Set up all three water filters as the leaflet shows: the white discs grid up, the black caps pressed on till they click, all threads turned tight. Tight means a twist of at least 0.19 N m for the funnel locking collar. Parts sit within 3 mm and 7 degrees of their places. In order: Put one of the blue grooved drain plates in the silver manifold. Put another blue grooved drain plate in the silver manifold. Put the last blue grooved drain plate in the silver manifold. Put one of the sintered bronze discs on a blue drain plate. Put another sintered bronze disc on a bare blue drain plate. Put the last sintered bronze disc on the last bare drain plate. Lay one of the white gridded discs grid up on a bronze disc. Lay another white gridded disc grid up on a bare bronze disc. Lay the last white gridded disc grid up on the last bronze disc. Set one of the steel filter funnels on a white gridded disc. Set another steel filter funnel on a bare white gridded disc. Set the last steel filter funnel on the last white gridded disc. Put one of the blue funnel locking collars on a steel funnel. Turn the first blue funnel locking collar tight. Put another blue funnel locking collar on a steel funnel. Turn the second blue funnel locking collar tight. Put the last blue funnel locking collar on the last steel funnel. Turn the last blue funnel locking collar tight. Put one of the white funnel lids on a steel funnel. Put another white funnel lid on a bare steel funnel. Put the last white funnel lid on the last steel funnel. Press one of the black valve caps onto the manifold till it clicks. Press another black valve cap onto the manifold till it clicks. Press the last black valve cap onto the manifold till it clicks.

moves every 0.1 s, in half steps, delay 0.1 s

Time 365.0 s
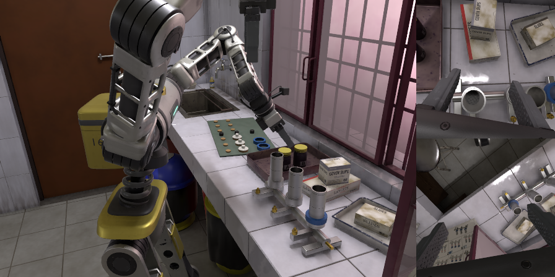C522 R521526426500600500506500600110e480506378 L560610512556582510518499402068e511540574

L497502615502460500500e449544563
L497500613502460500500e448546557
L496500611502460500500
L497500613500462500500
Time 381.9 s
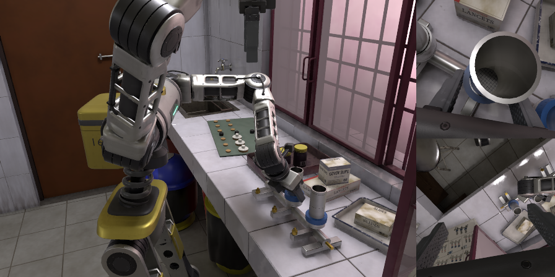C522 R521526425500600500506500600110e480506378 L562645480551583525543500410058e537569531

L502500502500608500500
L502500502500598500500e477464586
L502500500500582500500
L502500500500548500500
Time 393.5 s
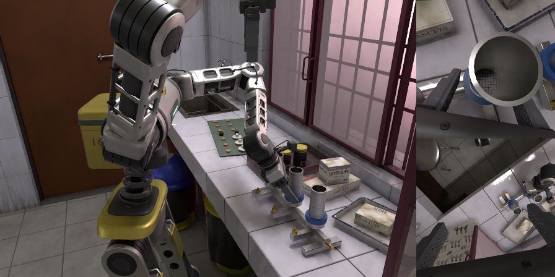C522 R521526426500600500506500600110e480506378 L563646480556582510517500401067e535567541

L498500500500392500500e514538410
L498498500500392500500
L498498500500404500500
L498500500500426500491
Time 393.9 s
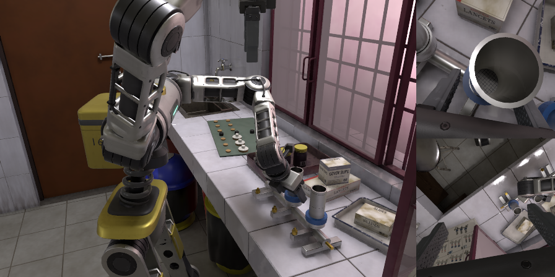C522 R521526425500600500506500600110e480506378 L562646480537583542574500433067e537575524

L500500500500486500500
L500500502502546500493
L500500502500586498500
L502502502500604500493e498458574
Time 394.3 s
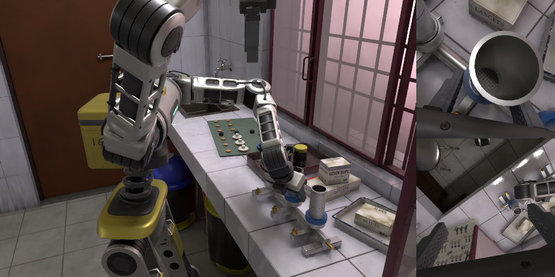C522 R521526425500600500506500600110e480506378 L562646480545582534560500420059e537573528

L502502502500610500504
L502502502500608500500
L500502500500596500500e478464588
L500500500500576500510
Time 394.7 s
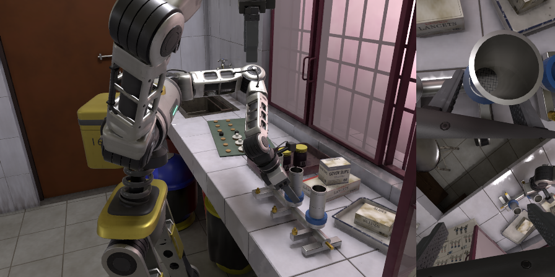C522 R521526426500600500506500600110e480506378 L562646480556582493488500401059e534565546

L500500500500516500500
L502500500500454500500e513518463
L500502498500416502500
L500500498500398500500e521532406
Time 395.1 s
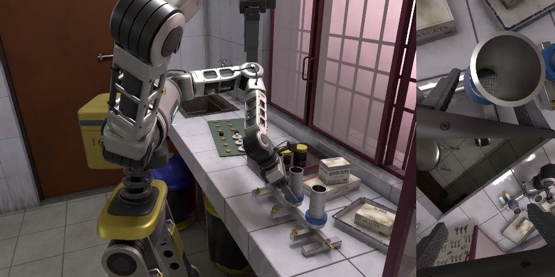C522 R521526425500600500506500600110e480506378 L563646480556583504507500400069e535567542

L500500500500392500500
L500498500502392500500
L498500500502404500500
L498500498500426500489
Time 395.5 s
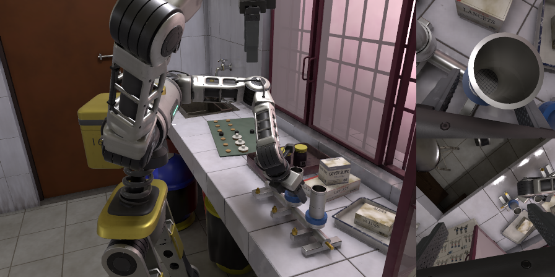C522 R521526425500600500506500600110e480506378 L562646480538582542574500433069e537575524

L498500500500486500500
L500500502500546498491
L502500502500586498500e503462557
L502500502500604500500
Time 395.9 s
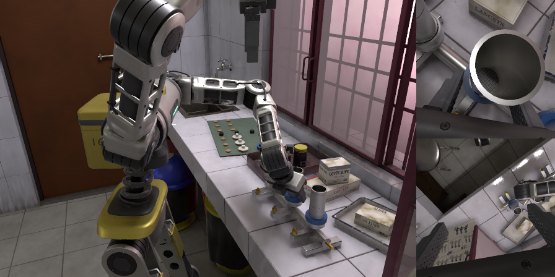C522 R521526425500600500506500600110e480506378 L562646480545582534561500420059e537573528

L502500502500610500500
L502500502500608500504
L502500500500598500500e478460588
L502500500500576500510
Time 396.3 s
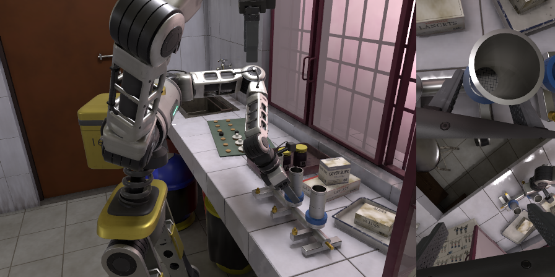C522 R521526426500600500506500600110e480506378 L562646480556583494489500401059e534565546

L502500500500518500500
L500500500500456500500
L498500498500414500500e522530425
L498500498500398500500
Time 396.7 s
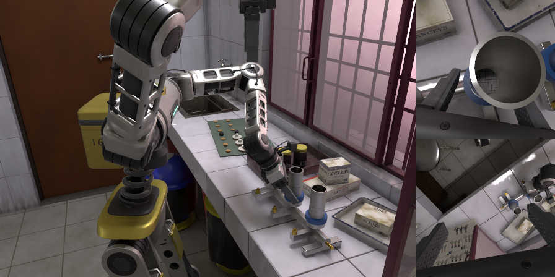C522 R521526426500600500506500600110e480506378 L562646480556583504507500400069e535567542

L500498500500392500500e514538410
L500500500500392500500
L498500500500404500500
L498500500502426500489
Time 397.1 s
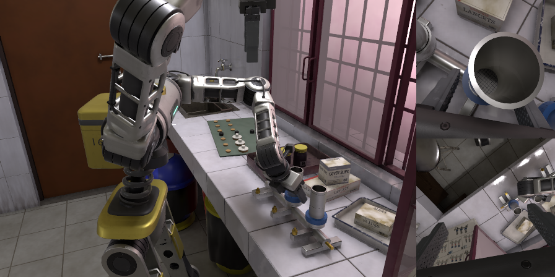C522 R521526425500600500506500600110e480506378 L562646480537583542575500433069e537576525

L500500500502486500500
L500500500500548500491
L500500502498588500500e503460558
L500500502500602500500
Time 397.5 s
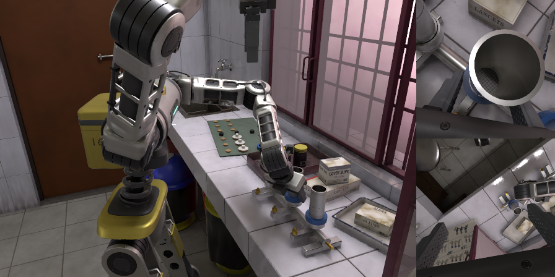C522 R521527425500600500506500600110e480506378 L562646480545583534560500420059e537573528

L502500502500608500500
L502500502500608500504e482464599
L502500500500598500500
L500500500500580500500e477470572
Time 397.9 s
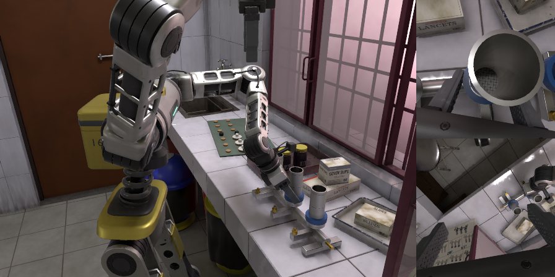C522 R521526426500600500505500600110e480506378 L562646480556583493488500401059e534566547

L500500500500548500500
hold
hold
hold
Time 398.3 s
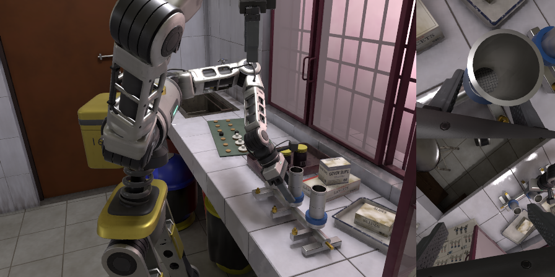C522 R521526426500600500506500600110e480506377 L562646480553583482467500405059e532563552

L500500500500468500510e511508471
L500500500500434500508
L502500500500410500500e524530420
L502500500500398500500
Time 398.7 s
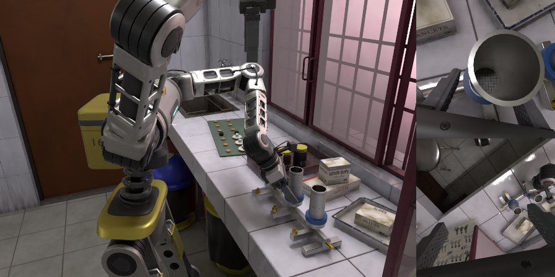C522 R521526426500600500506500600110e480506378 L562646480556583504508500400067e535567541

L500500500500392500500
L498500500500394500500
L498500500500404498500
L498500500500426500491
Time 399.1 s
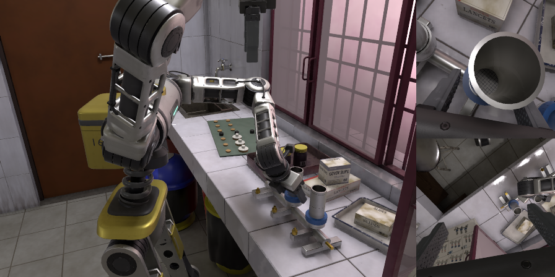C522 R521526425500600500506500600110e480506378 L562646480535583544579500439067e537576525

L500500500500486500500e500496490
L500500500500548500487
L500500502500586498500
L500500502500602498500
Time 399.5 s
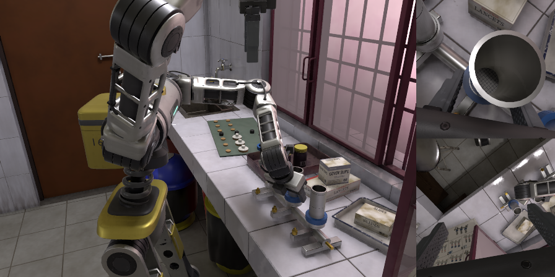C522 R521526425500600500506500600110e480506378 L562646480545583534560500420059e537573528

L502500502500608500493
L500500500500608500504e483458593
L500500500500598500500
L500500500500576500510
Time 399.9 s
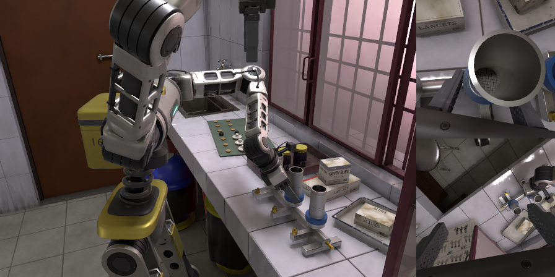C522 R521526426500600500506500600110e480506378 L562646480556583493488500401058e534566547

L500500500500516500500e495496515
L500500500500454500500
L500500498500414500500e524526420
L500500500500398500500
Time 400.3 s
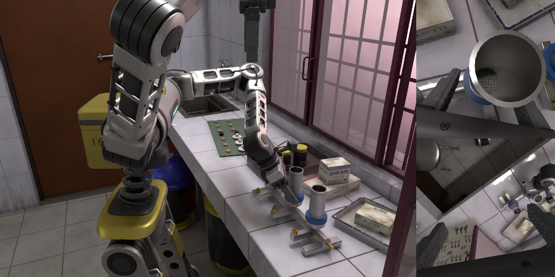C522 R521526426500600500506500600110e480506378 L562646480556583504507500400068e535568542

L500498500500392500500
L498500500500392500500
L498500500502404500500
L498500500502426500489
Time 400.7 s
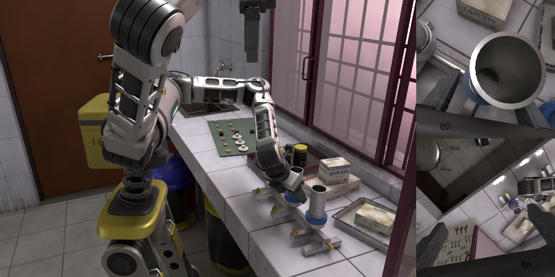C522 R521526425500600500506500600110e480506378 L562646480537583542574500433068e537577525

L500500500500486500500e500498490
L500500502500546500493
L500500502500586500500
L502500502500604500493
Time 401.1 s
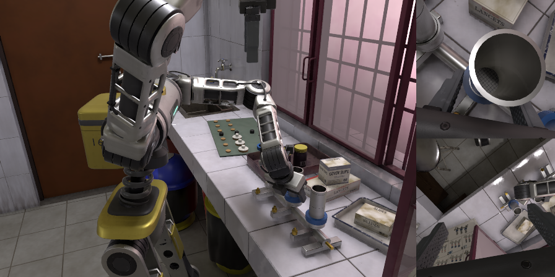C522 R521526425500600500506500600110e480506378 L562646480545583534560500420059e537574528

L502500502500610500504e490460589
L502500502500608500500
L502500500500596500500e478464588
L500500500500576500510
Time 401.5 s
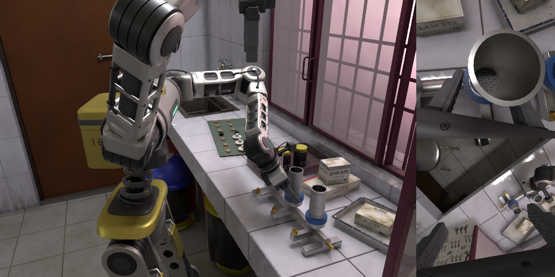C522 R521526426500600500506500600110e480506377 L562646480556583494488500401059e534566547

L500500500500518498500e495492515
L500500500500456500500
L502500498500414500500e524528420
L500500500500396500500
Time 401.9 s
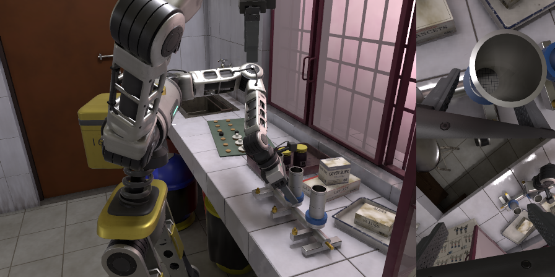C522 R521526425500600500506500600110e480506378 L563646480556583504507500400069e535568542

L498500500500392500500
L498500500500394500500
L500500500500404500500e501530429
L500500498502426500489
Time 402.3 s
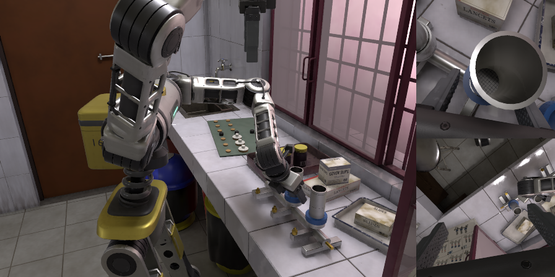C522 R521526426500600500505500600110e480506378 L562646480537583542574500433069e537576525

L500500500500486498500
L500500500500546498485
L500500502500586500500
L502500502500604500500
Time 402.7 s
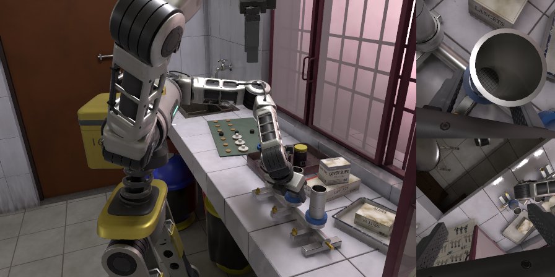C522 R521526426500600500506500600110e480506378 L562646480545583534560500420059e537574528

L502500502500608500493
L502500502500608500490e483460595
L502500500500596500500
L500500500500580500500e477466572
